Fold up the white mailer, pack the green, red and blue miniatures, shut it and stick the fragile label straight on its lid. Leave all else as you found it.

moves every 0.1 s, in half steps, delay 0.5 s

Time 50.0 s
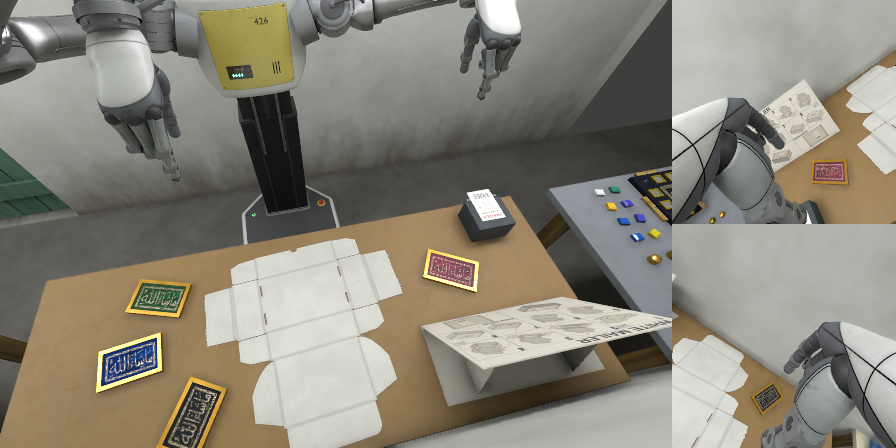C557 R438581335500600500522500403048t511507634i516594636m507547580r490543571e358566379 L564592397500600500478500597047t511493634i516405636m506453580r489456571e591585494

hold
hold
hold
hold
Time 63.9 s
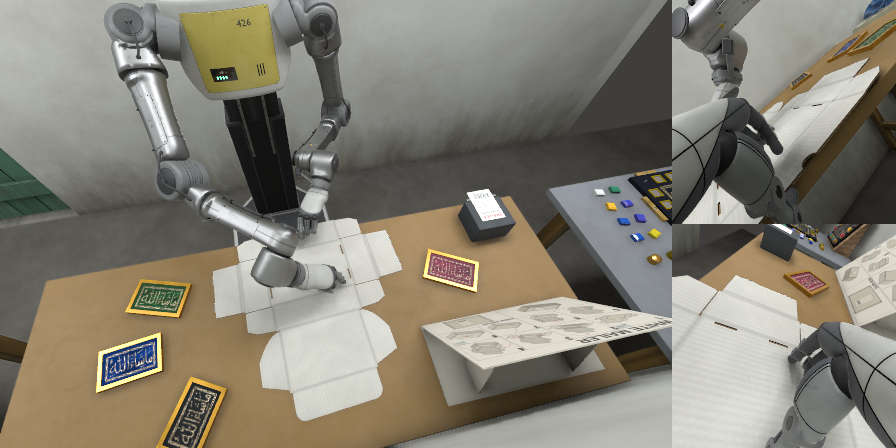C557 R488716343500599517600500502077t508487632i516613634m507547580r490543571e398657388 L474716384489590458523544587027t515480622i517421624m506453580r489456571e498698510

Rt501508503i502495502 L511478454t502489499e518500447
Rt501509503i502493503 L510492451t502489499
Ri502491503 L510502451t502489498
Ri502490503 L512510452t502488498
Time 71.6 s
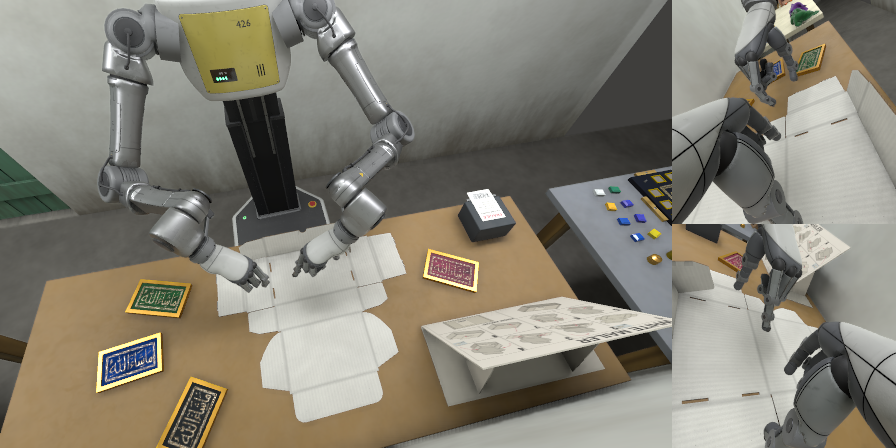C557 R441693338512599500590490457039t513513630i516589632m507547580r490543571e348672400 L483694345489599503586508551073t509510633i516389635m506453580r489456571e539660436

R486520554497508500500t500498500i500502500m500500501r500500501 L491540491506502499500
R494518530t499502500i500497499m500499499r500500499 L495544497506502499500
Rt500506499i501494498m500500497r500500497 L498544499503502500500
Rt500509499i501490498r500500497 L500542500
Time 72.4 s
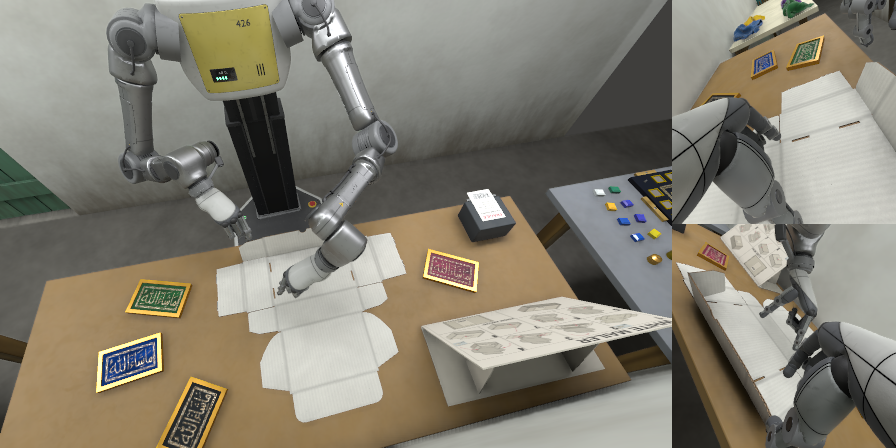C557 R430693371514598486571480432033t513517629i517585631m507547580r490543571e340690434 L473706338490599514588502548073t509510633i516389635m506453580r489456571e525658424

hold
Lt500497501
Rt500499500 Lt500496501i500497499
Lt501495501
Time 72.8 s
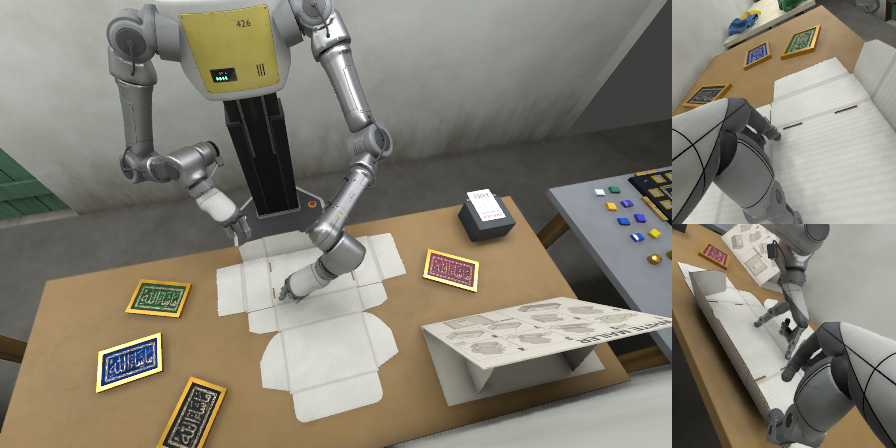C557 R430693371514598487571481432023t515523629i517578629m507547576r490543568e340690434 L473715337490598515588502547073t509510633i516389635m506453580r489456571e522660424

Lt501495502
R503500500
R504500498 Lt501494502i500498499
hold
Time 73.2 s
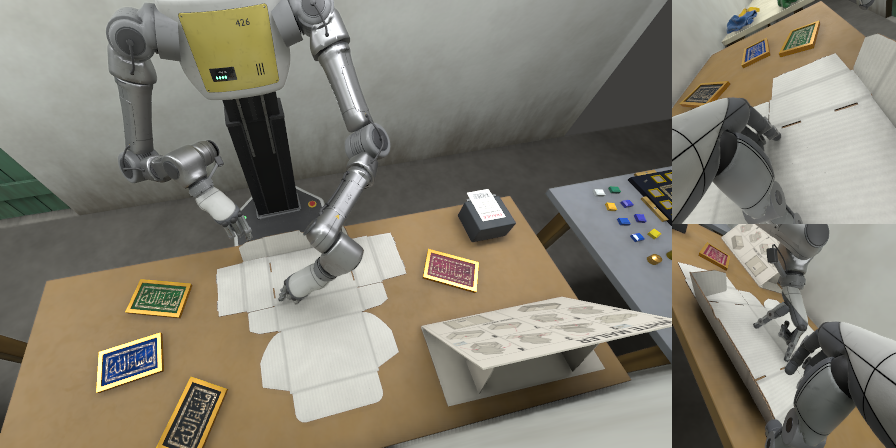C557 R430693371514598487571481432038t513514628i516589629m507547580r490544571e340690434 L472716337491599515588501547075t508513632i516389635m506453580r489456571e521660423

Lt501494502
hold
Lt501493502i499496499
R503512502
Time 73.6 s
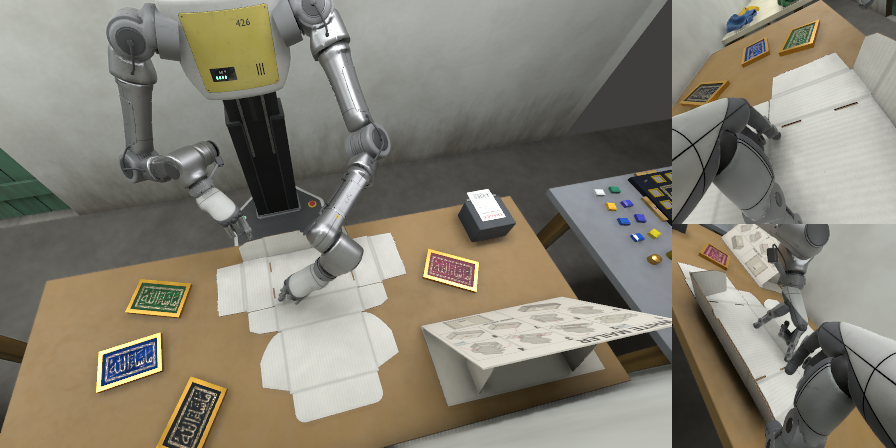C557 R430693371514598487571481432039t513513628i516589629m507547580r490544571e340690434 L473716337492599515588500547075t508512632i517388634m506453580r489456571e521660423

R508532503500502500500 Lt501493502
R509548501 Lt501492502i499497499
R509552501
R511548495
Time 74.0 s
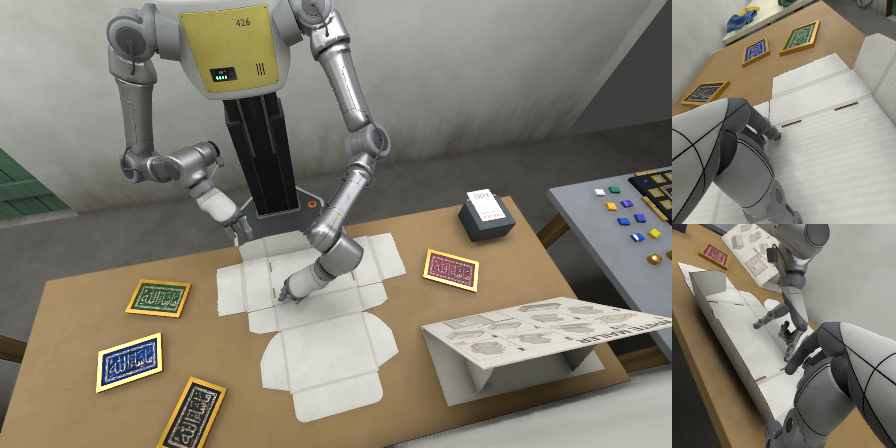C557 R431693371514598487571481432039t513513628i516589629m507547580r490544571e340690434 L473716337492599515588500548075t509512632i517389635m506453580r489456571e521660423

R512540484 Lt501492502i499498499
R512532472500498500500
R513522460500496500500 Lt501492502i499499499
R513512450500490500500 Lt501491502i499499500
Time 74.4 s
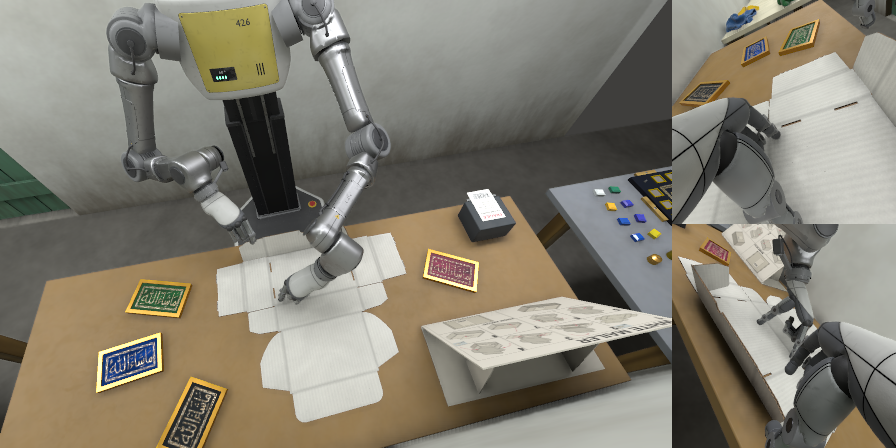C557 R432699371514598487570481432039t513513628i516589629m507547580r490544571e340692437 L473716337492599515588500547075t509511633i517387634m506453580r489456571e521660423

R514500446500482500500 Lt501492502
R517494448500474500500 Lt501493501
R522496455502470501500 Lt501494501i499500500
R528498464502466501500
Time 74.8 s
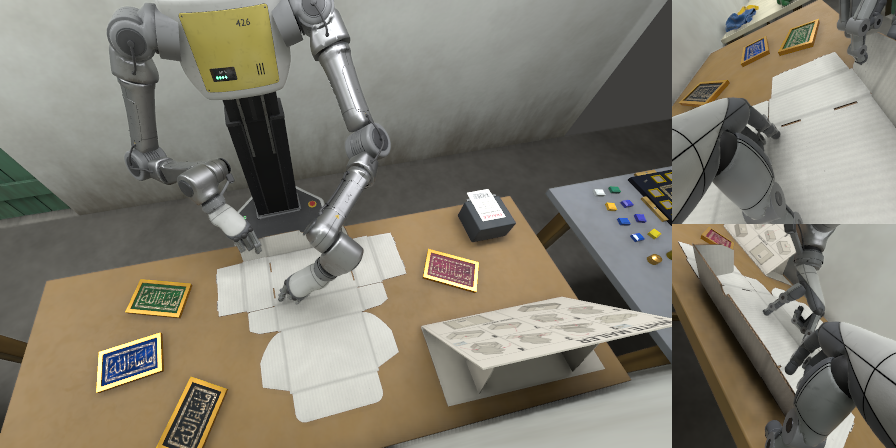C557 R434708368514598487571481432039t513513628i516589629m507547580r490544571e342692438 L473716337492599515588500547075t509511633i516387634m506453580r489456571e521659423

R532498469502464501500 Lt501494501
R535498475502466501500
R540498485500466503500t500502500 Li500501500
R543498494500464503500
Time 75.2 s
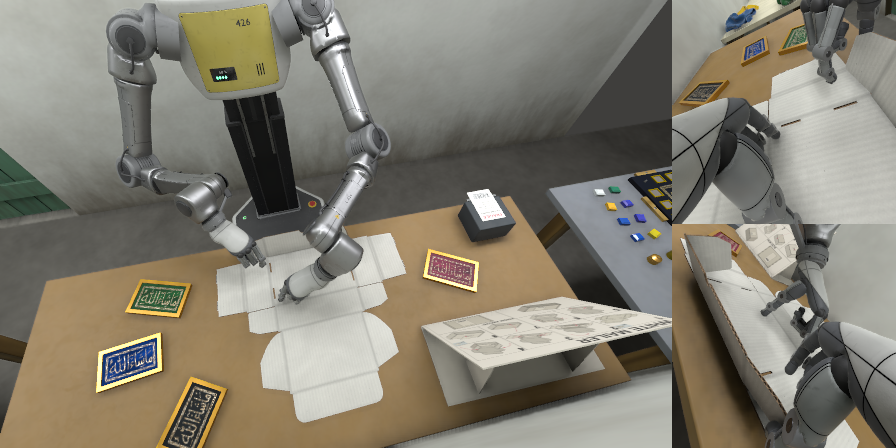C557 R437710357515598489579482442039t513512628i516589629m507547580r490544571e341687425 L473716337493599515588500547075t509511632i516387634m506453580r489456571e521659423

R545496502503464502500
R543496508504466501500 Li500502501
R544496514504466501500
R543498518508472503500 Li500503501
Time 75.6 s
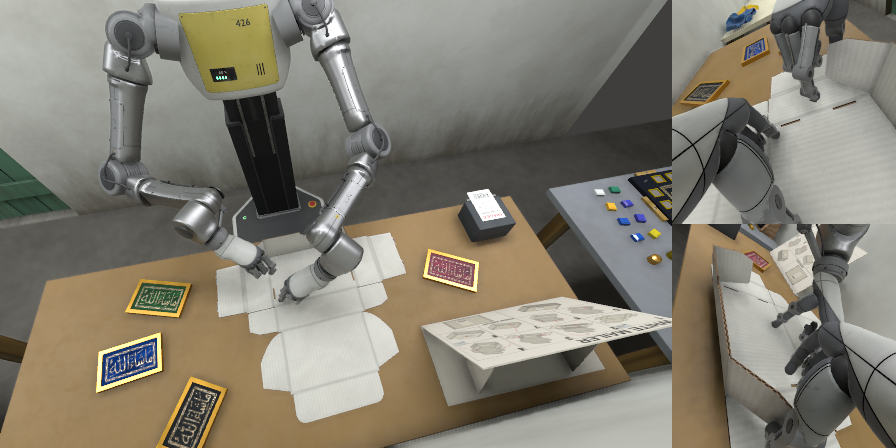C557 R444710350515599494592484464040t513512628i516589629m507547580r490544571e341677408 L473716337493599515588499547075t509511632i516386634m506453580r489456571e521659423

R545502522510482503500 Li500503501
R544510528513494502500t500501501 Li500504501
R537518534517502504500
R530522541517504504500 Li500505501
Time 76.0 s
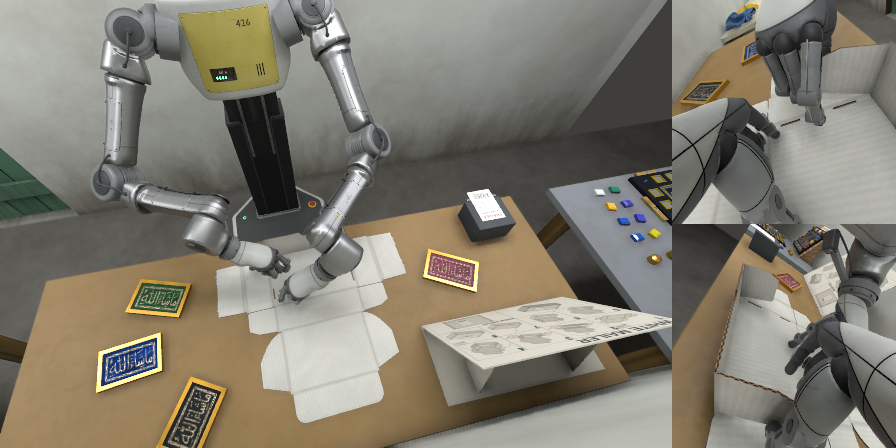C557 R453709350514599500598486489039t513513628i516589629m507547580r490544571e348669396 L473716337493599515588499548075t509511632i516386633m506453580r489456571e521659423

R518522547517506504500 Li500506501
R508518540514506505500 Li500507502
Li500509502
Li500510503
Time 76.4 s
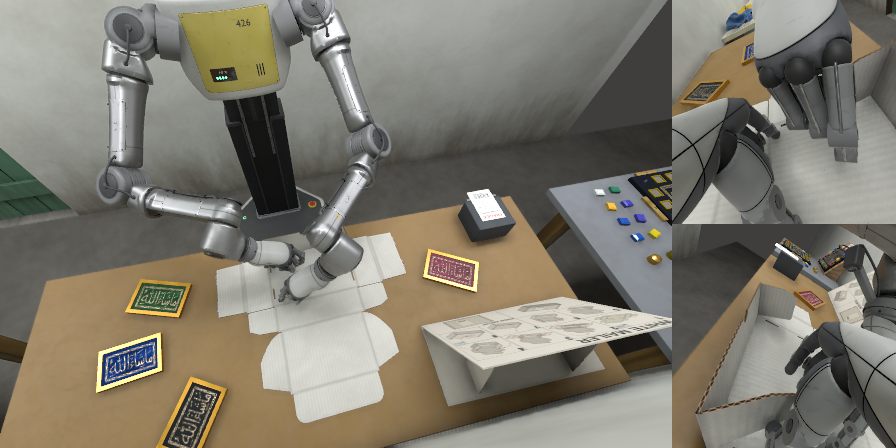C557 R463710355512599509599488503039t513513628i516589629m507547580r490544571e357666391 L473716337493599515588499548075t509511632i516387634m506453580r489456571e521660423

Rt500500499 Li500511503
Li500513503
Li500514503
R494490481492498497500
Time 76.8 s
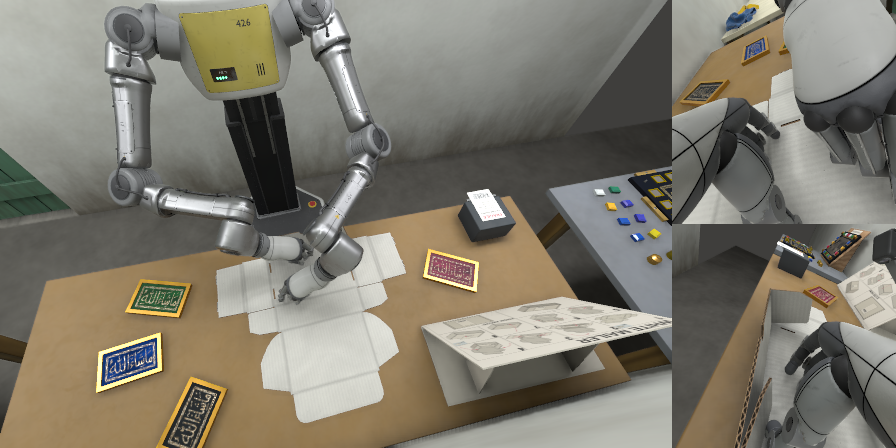C557 R467715364509598520600492498038t513513629i516589629m507547580r490544571e361669393 L473716337493599515588499548075t509511632i516387633m506453580r489456571e521660423

R486474454482494494500
R472464443479492492500
R457460447480494493500
R451454458482506494500 Li499511502
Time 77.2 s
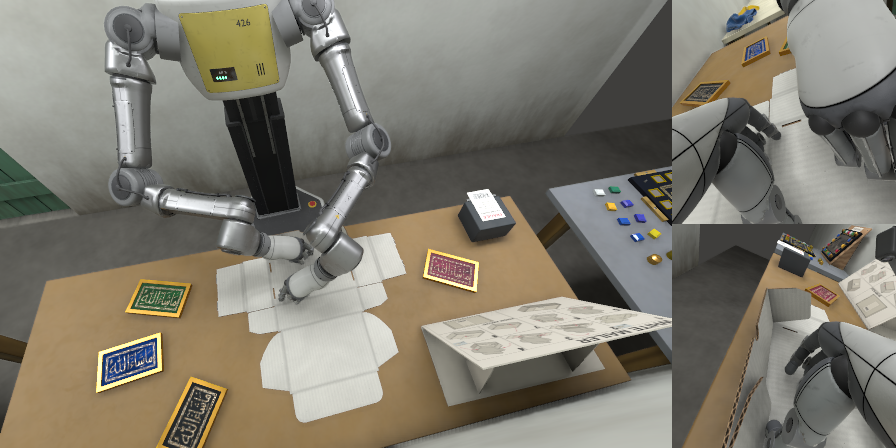C557 R467715365508597521600492498038t513513628i516589629m507547580r490544571e361669393 L473716337492599515588500548074t509511632i517389634m506453580r489456571e521660423

R454446468488522496500i500499499
R463438476494522498500t501504496i500495496 L502498504
R470436484497510500500t502507495i500492495 L502474504t501492503i499511503
R452452481498504499500t502510495i500490496 L502446504t501492502i500505501
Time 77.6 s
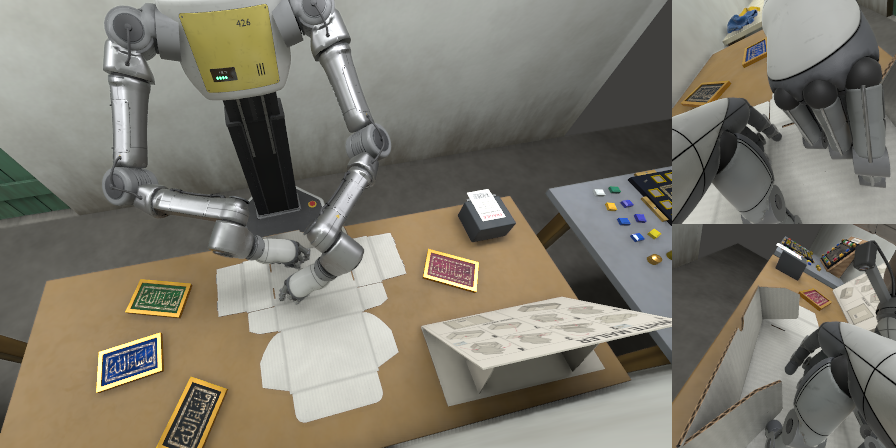C557 R464710356511599511599489503038t513513628i516589629m507547580r490544571e358666391 L473715337492599514588501548073t509512632i517391635m506453580r489456571e521660423

R420474475500506497500t502509498i501490498 L501426506t501492501i500502499
R396488470501508496500t501506499i500498499 L506416509497498500500t501491500
R391494467501508496500i500497500 L521408512494496501500t501493499
R397506466499508494500t500503500i500498500 L550432523493496503500t501492497i500502498
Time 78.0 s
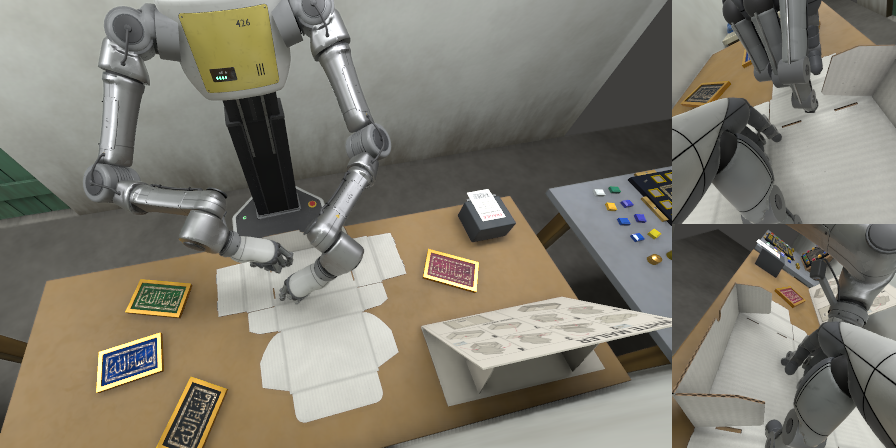C557 R454699348515599500599486493037t513514627i516587628m507547580r490544571e347663391 L473715337491599515588501547068t509508633i516395636m506453580r489456571e521660424

R402520465499508494500t499495502i501495499m500500499r500500499 L583470535492494504500t502492494i500506496
R424546473500508497500t500498500i500499500m500499500r499500500 L600494542492494504500t502491492i500509493
R450574484500508497500t500501500i500499500 L606498544493494503500t502491490i500510490
R475582494t501509497i501495498m500500499r500500499 L604498544493494503500t502490493i500510491
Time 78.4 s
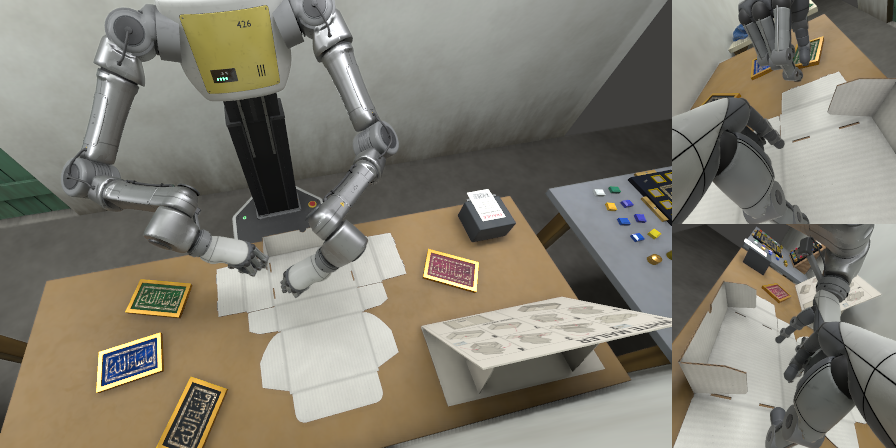C557 R439692342516599498598484489021t515525622i517576624m507547580r490544571e334659393 L474701338490599514588502548054t511498635i516403637m507453580r489456571e527657424

R491572499500502500500t501503499i500499500m500501500r501500500 L602498543493494503500t502490496i501510494
R499546502500502500500t500501500i500501500 L602498543493494503500t501492499i501510498
R500516503t500499501m500500501r500500501 L600498542492494504500i501503500
L600498542492494504500i500503500
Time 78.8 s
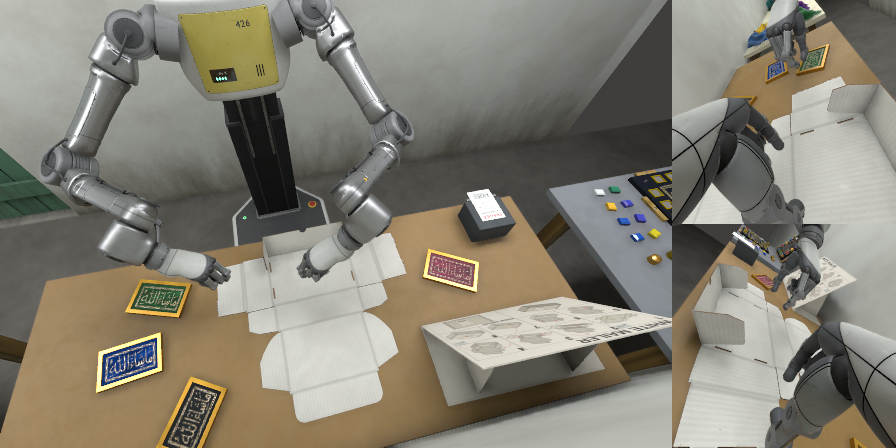C557 R418697335520598497596480483021t515523623i518573623m507547580r489544571e321657400 L489692344488599506585507552040t513488629i516410632m507453580r489456571e540657435

R500498503 L600500542493494503500t500498500i500502500
L598510542493492500500t499502502i501508498m500500499r500500499
L594524540492492501500t500502500i500501500m500500499r500501500
L573548532493494503500t500499499m501500500
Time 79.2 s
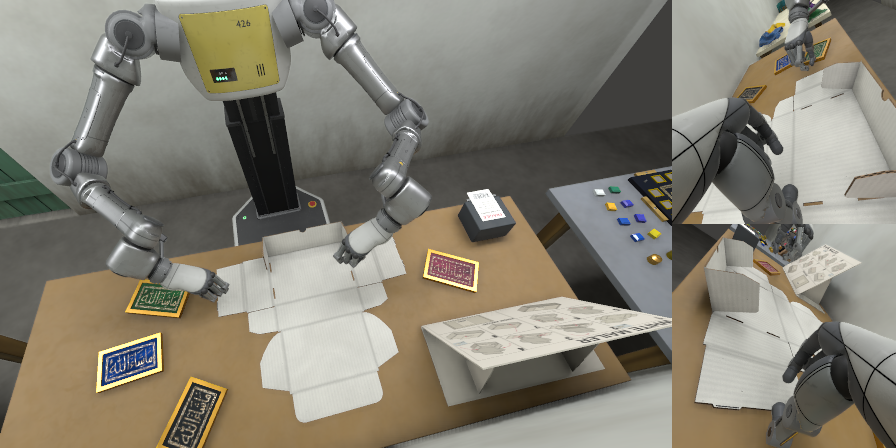C557 R414712334521598497596478481016t516528622i518572623m507547580r490544571e322662404 L512692352486599500583512555022t515476622i517422623m507453580r489456571e552657449

L545574522493494503500t501497499i500498501m500500501r500500501
L522580511494496501500
L505568503
L498542503
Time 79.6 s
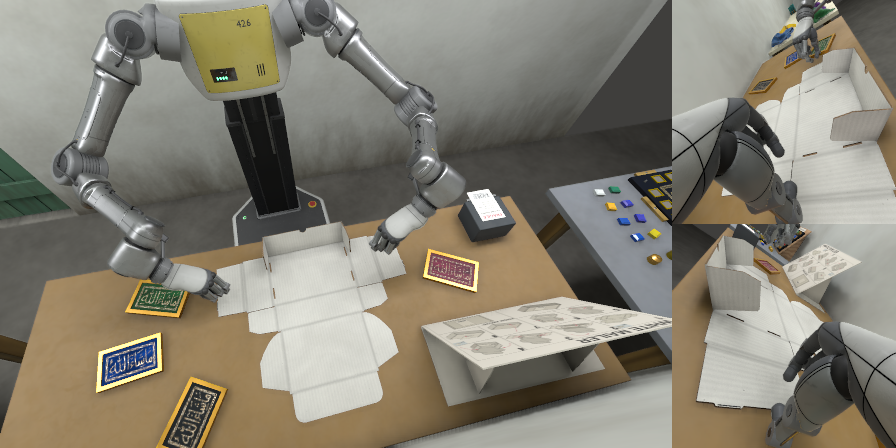C557 R415712334521598496596478480016t516528622i518574623m507547580r489544572e322662404 L534692361484598493579517558018t516474623i517426623m507453580r489456571e560655463

L496516502
hold
hold
hold
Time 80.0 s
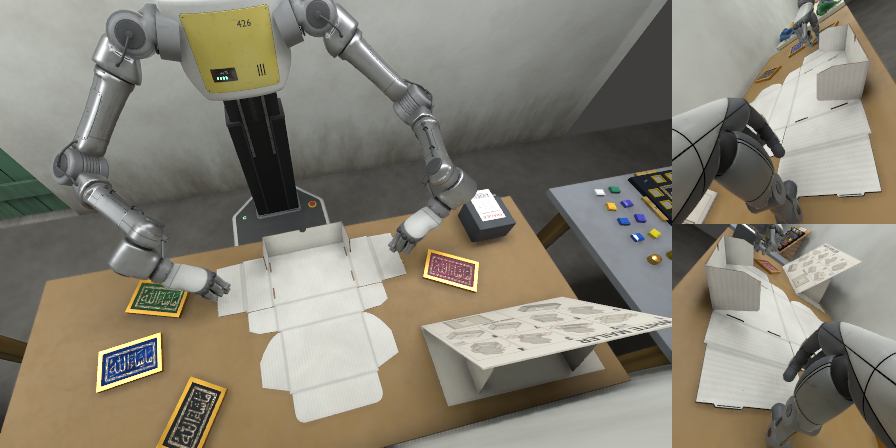C557 R415712334521598496596478480016t516528622i518574623m507547580r489544572e322662404 L545706365482597487576522561017t516473622i518426624m507453580r489457572e559660470

hold
hold
R496498502 L500496503
hold
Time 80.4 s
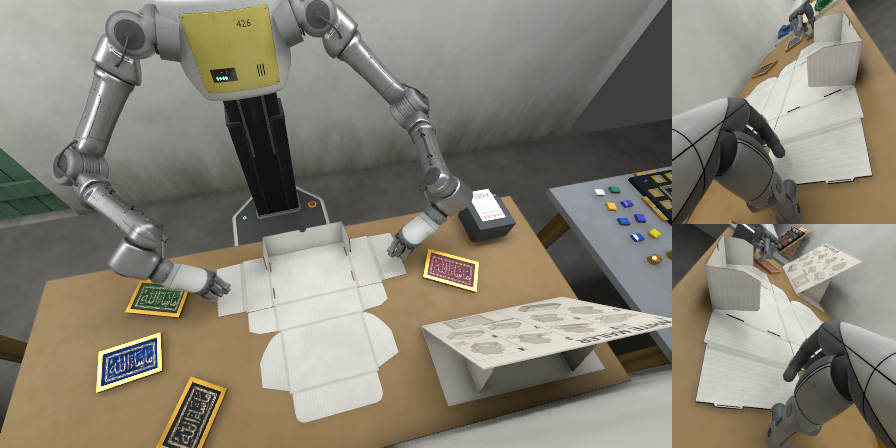C557 R415712334521598496596478480016t516528622i518574623m507547580r489544572e322662404 L545712365482598487576522561016t516472622i518426624m507453580r489456572e557662469

hold
R499510502 L496510502498498499500
R499522502 L496522502
R500526503 L498526503
R500524503 L497522500
R505514503 L491514499
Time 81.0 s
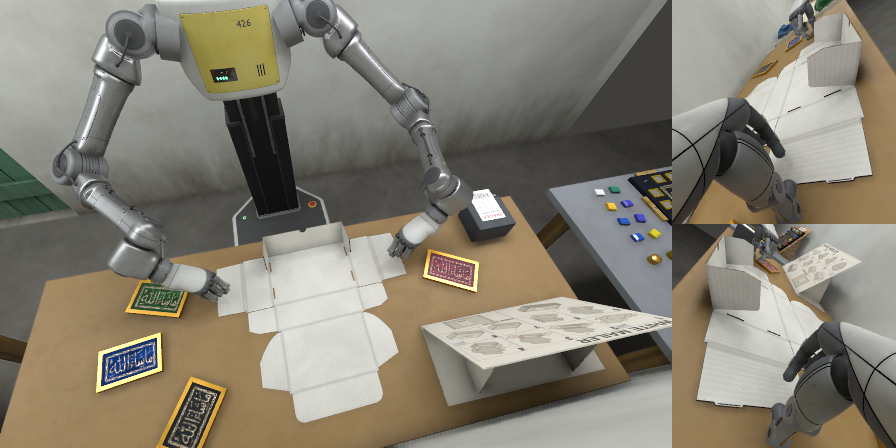C557 R414712334521598496596478480016t516528622i518574623m507547580r489544572e322662404 L546712365483598487577522561016t516472622i518426624m507453580r489456572e557662470

R509504504 L487504498
R514502505 L482502497
R514502505498500499500 L484500498
R511492505t500499500 L488492499
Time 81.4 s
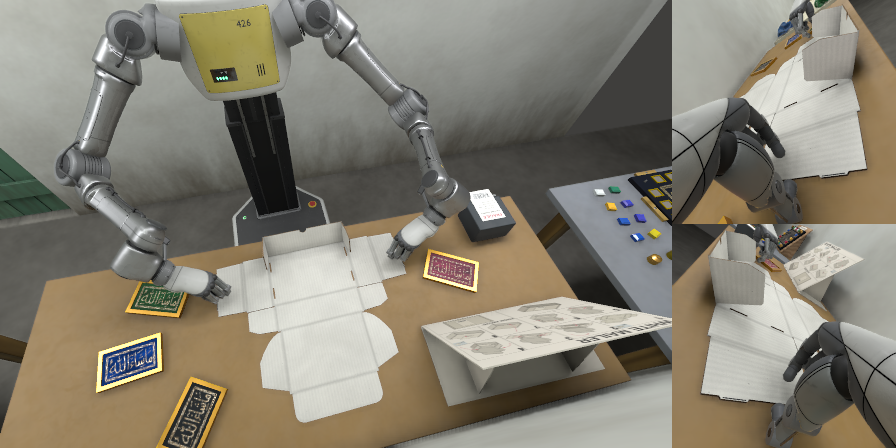C557 R415716334521598496596478480016t516528622i518574623m507547580r489544572e323664404 L545716365483598486576522561016t516472622i518426624m507453580r489456572e556663470

R507482505 L490482500
R508474503t500502500 L490476500
R507472505 L492472501t501496499
R508472506t501506499 L489472502t501495499
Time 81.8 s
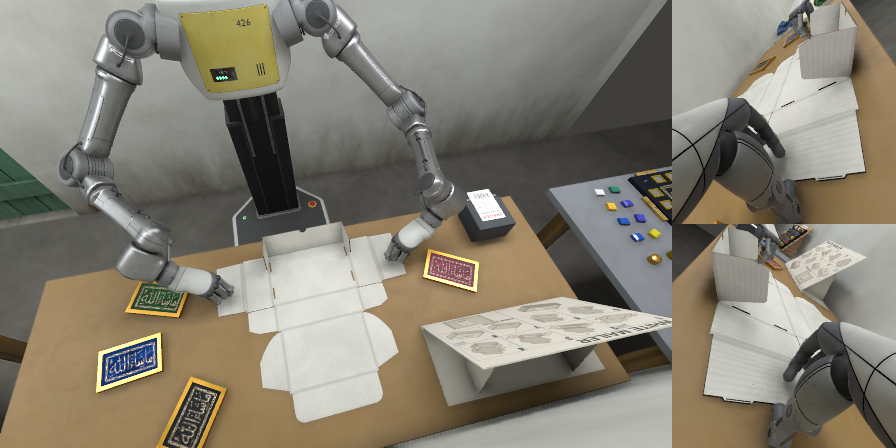C557 R416717334521598496596479481016t516528622i518574623m507547580r489544572e324665404 L543717365483598486576522561016t516472622i518426624m507453580r489456572e555664469

R511472505t501507499 L486474500t501494499
R517470504t502508498 L481470496t501492498
R523466506t502510498 L476466495t502490498
R529466508t502512498 L470466494t502488498
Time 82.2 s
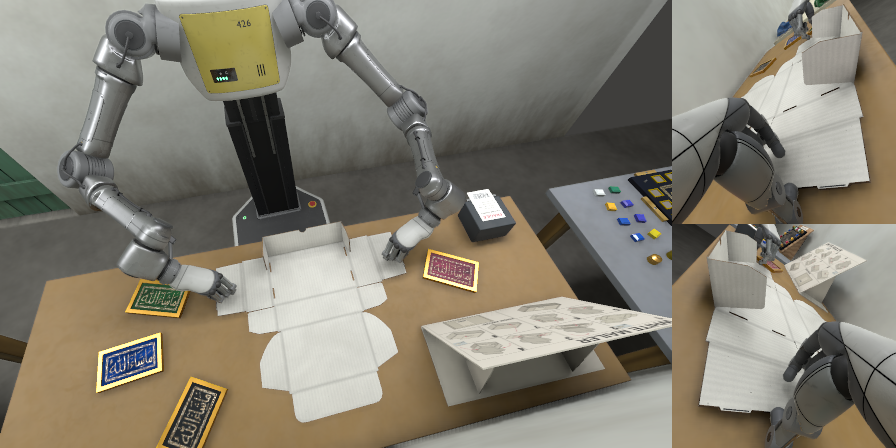C557 R418715334521598496596478481021t515523623i518574623m507547580r489544572e324664404 L542715364484598486576521561020t515476623i518426624m507453580r489456572e555664470

R526472509t502513498 L472472495t502487498
R500490503t503514497 L497490500t503486498
R473510496t503513498 L526512509t502487498
R464532492 L535534510t501492498
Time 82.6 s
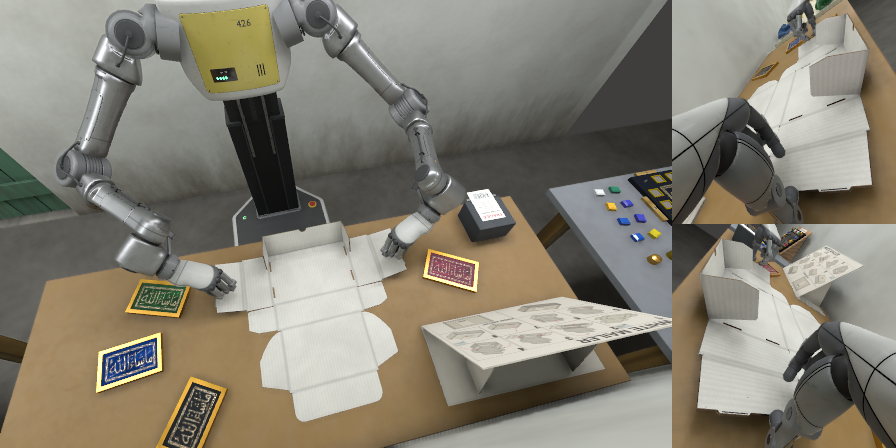C557 R420709335521598495596479481023t515521623i518574623m507547580r489544572e324663403 L540709364484598486576521561023t515479623i518426624m507453580r489456572e557663470

R467542494t499496501 L530540509t499504501
R478528499t499493501 L516526509t499507501
R492506501t499493501 L504508505
Rt499496501 Lt499504501
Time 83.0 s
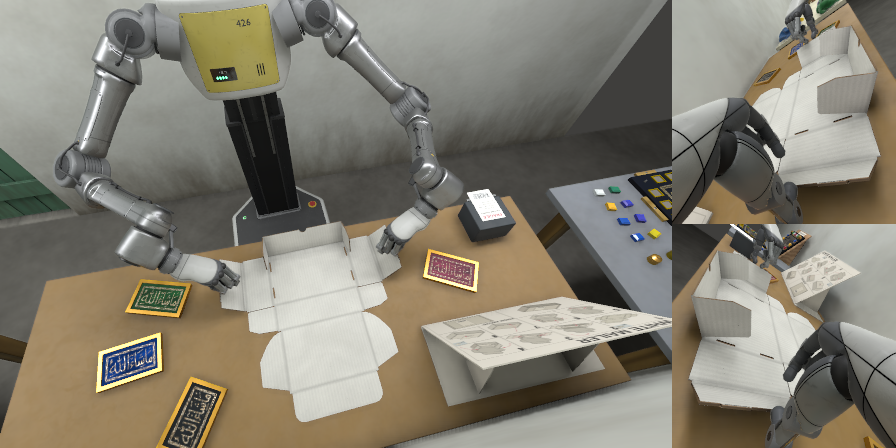C557 R422704336521598495596479481016t516528622i518574623m507547580r489544572e324662401 L537704363484598486576521561016t516472622i518426624m507453580r489456572e557661470

L499498502
R499502502 L500500500
R499518502 L499516502
R500532503 L498530503
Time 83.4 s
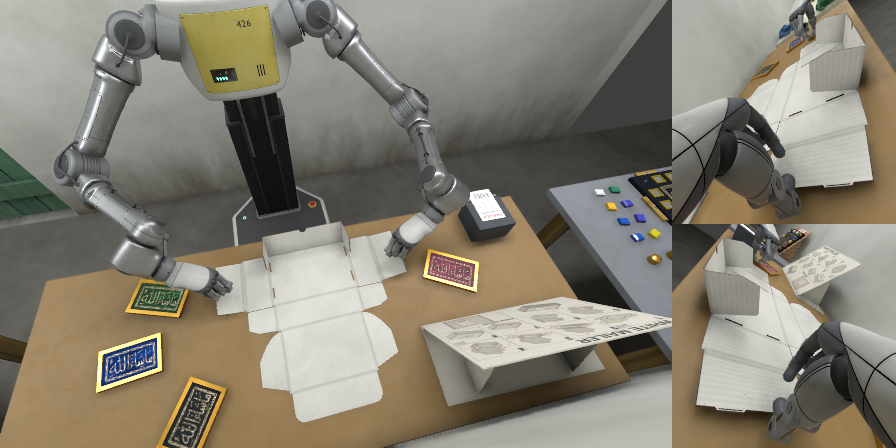C557 R416711334522598496596478481012t517532621i518574623m507547580r489544572e322663404 L543711365483598486576522561012t517468622i518426624m507453580r489456572e557662470

R507522505 L492520501
R514504505 L484500498
R511492505 L484480498
R507488505500500500500 L481464499
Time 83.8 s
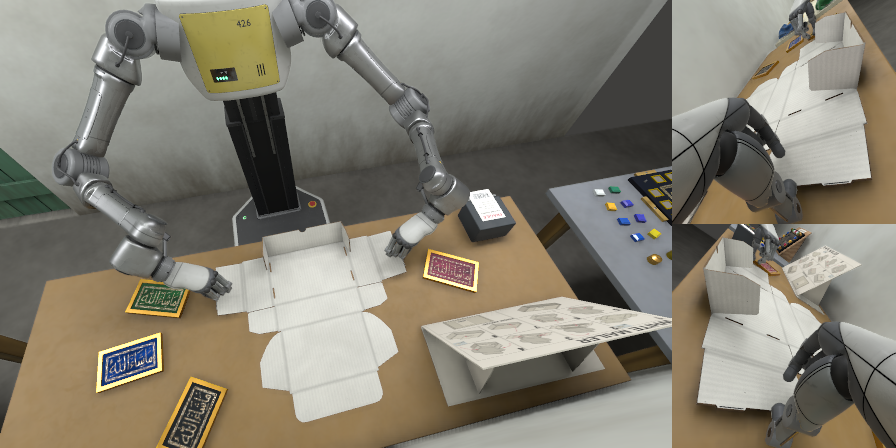C557 R416711334522598495596478481016t516528622i518574623m507547580r489544572e322663404 L544711365483598486576522561016t516472622i518426624m507453580r489456572e557663470

R503490502 L473454496t501497499
Rt501504499 L466450493t501495499
Rt501506499 L457452492
L451460490t501493499
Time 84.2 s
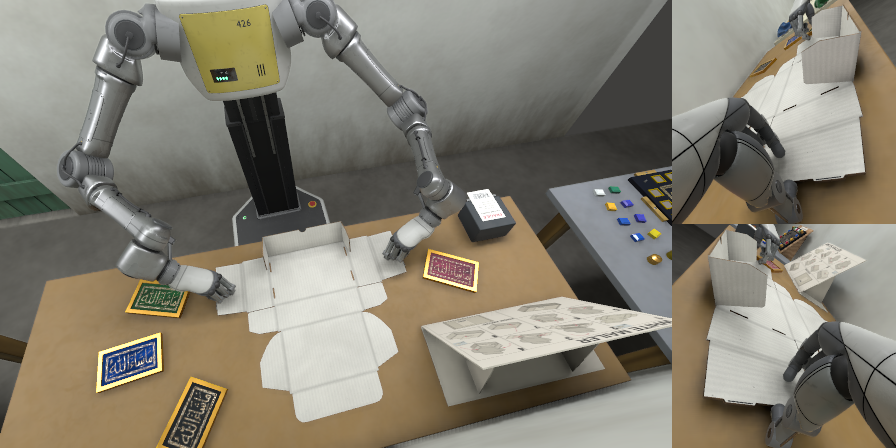C557 R418716334521598496596478481018t516526622i518574623m507547580r489544572e324665404 L542715365483598486576522561018t516474623i518426624m507453580r489456572e555664470

Rt501507499 L445472488t501493499
Rt501507499 L440484487t501493499
Rt501507499 L440502487
L442520488
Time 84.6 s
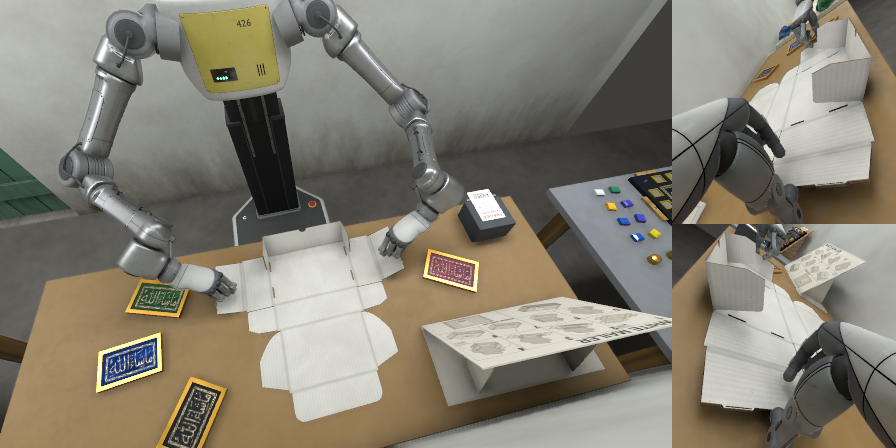C557 R418714335521598496596478481020t515524623i518574623m507547580r489544572e324664404 L538707364484598486576521561021t515477623i518426624m507453580r489456572e557663470

L454530492
L465536495t500499500
Rt500501500 L473538496
L477538498t500500501
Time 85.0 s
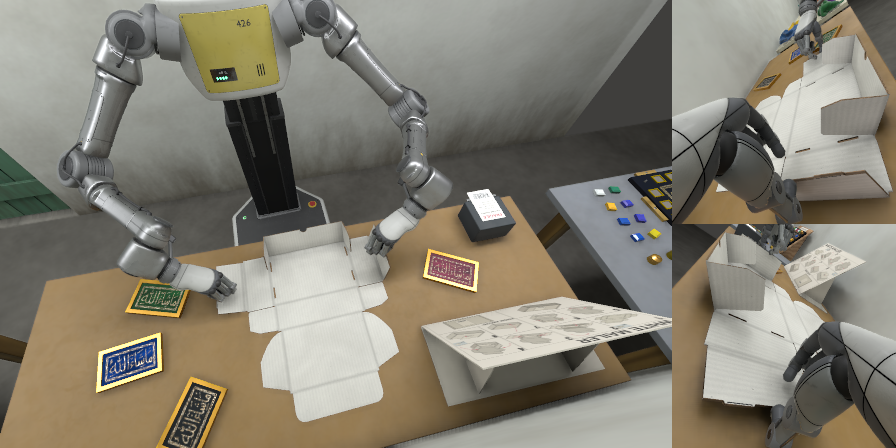C557 R418715335521598496596478481017t516527622i518574623m507547580r489544572e324664404 L527700361484598486576521561016t516472622i518426624m507453580r489456572e556663468

L481542499t500501501
R500496503t500499500 L487544498
R503486502 L493526500t500501500
R509474504 L496508502t500502500
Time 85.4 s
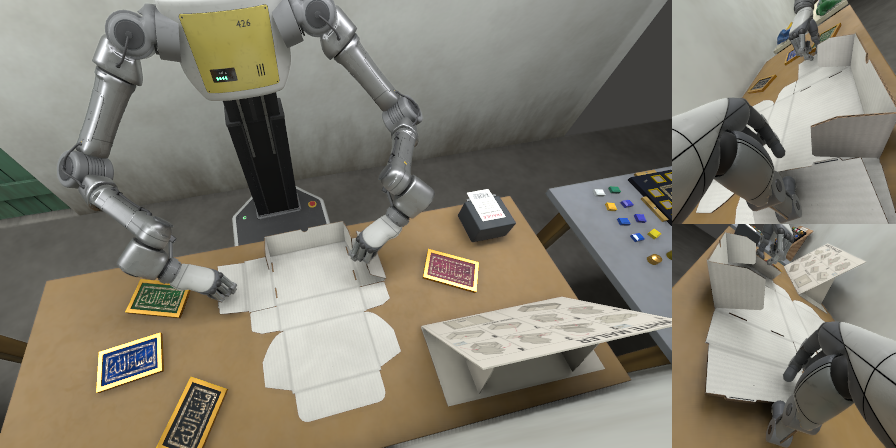C557 R418714335521598496596478481014t516530622i518574623m507547580r489544572e324664404 L517706358483598486576521561013t516469621i518426624m507453580r489456572e551667465

R520462507
R530454509t500501500 Lt499503501
R541456512t500501500
R547464514 Lt499502502
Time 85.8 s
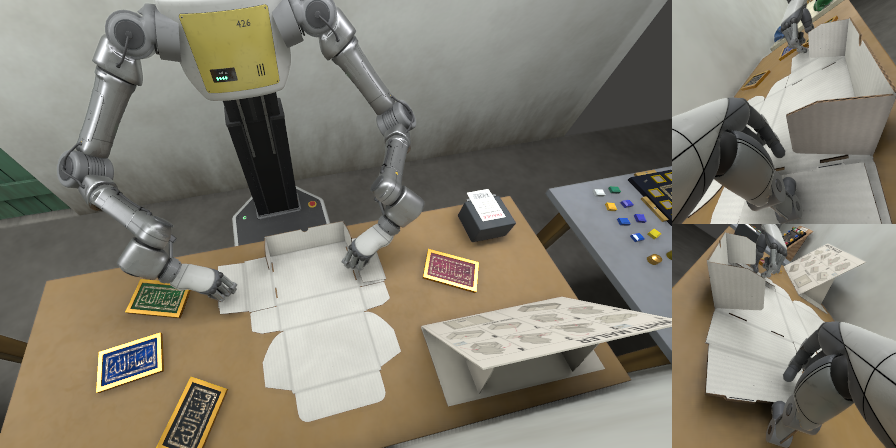C557 R419714335521598496596478481014t516530622i518574623m507547580r489544572e324664404 L513716357483598486576522561014t516470622i518426624m507453580r489456572e547671465

R553474515t501503499
R557486516t501505499
R560502516
R557518516e550526499
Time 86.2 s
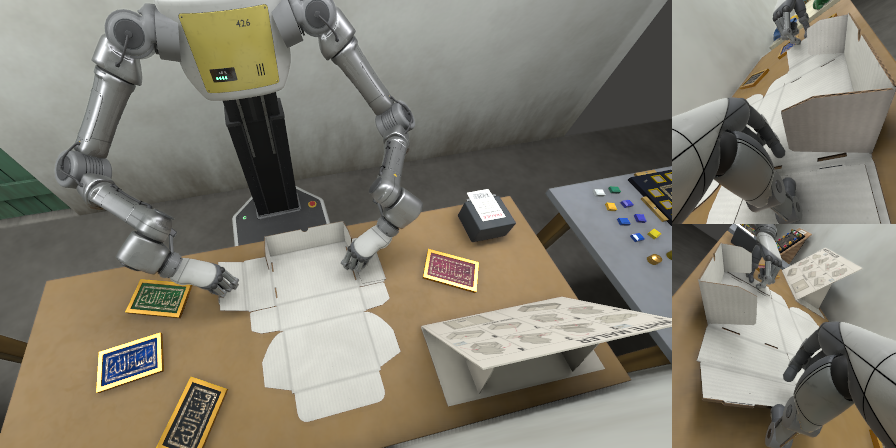C557 R422707336521598495596478481018t516526622i518574623m507547580r489544572e325663402 L512716357484598486576521561015t516471621i518426624m507453580r489456572e546671464

R551526514
R544530514t501503501
R535534513t500502501
R526536509 Lt500502502
